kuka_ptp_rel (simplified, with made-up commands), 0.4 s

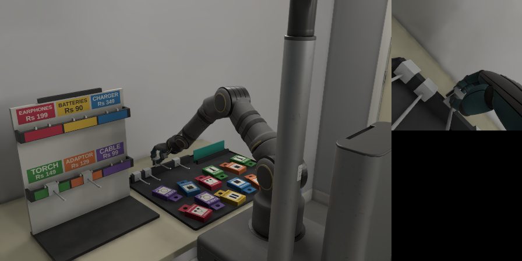R joints 14 52 6 82 -34 -9 24, 685 -67 65, 30 0 -95, 95 -1 30, 16, tips 15 44 100, 18 73 106, 3 73 105. Torso joints 580. Base. Camera -415 714 682, 70 -63 -34, -67 -75 0

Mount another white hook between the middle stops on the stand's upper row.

PTP_REL {A1 -6.07, A2 -13.60, A3 -2.03, A4 9.59, A5 3.50, A6 7.73, A7 1.86}
GRIP(1.5)
